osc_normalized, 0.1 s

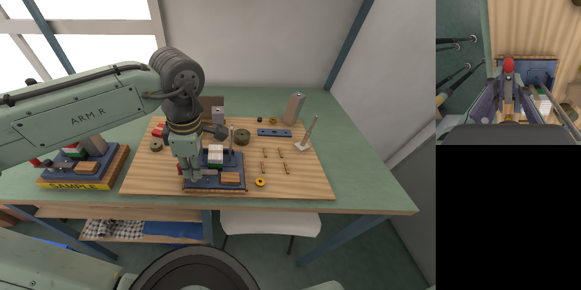R 510 -44 79, 0 0 -100, 95 -32 0, 15. Base. Head -17 47. Camera 232 -24 455, 65 -20 -73, -30 -95 0

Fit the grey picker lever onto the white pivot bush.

[0.001, 0.003, -0.022, 0.000, 0.000, 0.000, 1.00, 0.000, 0.000, 0.000, 0.000, 0.000]
